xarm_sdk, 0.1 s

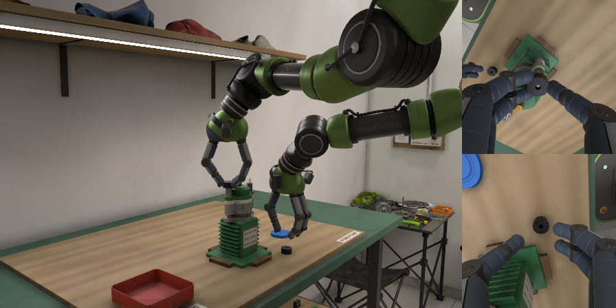R 571 -86 71, 0 0 -100, -99 13 0, 34, tips 0 -26 145, 12 25 146, -12 25 147. L 640 43 197, -2 -1 -100, 83 56 -2, 14, tips 0 17 144, 12 -15 146, -12 -14 145. Base. Camera 60 715 366, 64 -76 -12, -76 -65 0
right.set_servo_cartesian([570.6, -86.1, 70.8, 179.9, -0.2, -97.3])
right.set_gripper_position(230)
right.move_thumb(0.0, -26.3, 145.2)
right.move_index(11.5, 24.5, 146.4)
right.move_middle(-11.5, 25.4, 146.9)
left.set_servo_cartesian([640.1, 43.0, 196.6, -178.9, 0.0, 124.2])
left.set_gripper_position(94)
left.move_thumb(0.0, 16.8, 144.0)
left.move_index(11.5, -14.8, 145.5)
left.move_middle(-11.5, -13.7, 145.2)
base.move(0.0, 0.0, 0.0)

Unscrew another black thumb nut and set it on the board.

right.set_servo_cartesian([570.2, -86.3, 71.1, 179.9, -0.1, -97.3])
right.move_thumb(0.0, -25.7, 145.3)
right.move_index(11.5, 24.7, 146.3)
right.move_middle(-11.5, 25.6, 146.9)
left.set_servo_cartesian([639.5, 43.5, 197.6, -178.4, -0.1, 163.2])
left.set_gripper_position(2)
left.move_thumb(0.0, -12.2, 128.0)
left.move_index(11.5, 7.2, 135.5)
left.move_middle(-11.5, 8.3, 135.2)
base.move(-0.1, 0.0, 0.0)
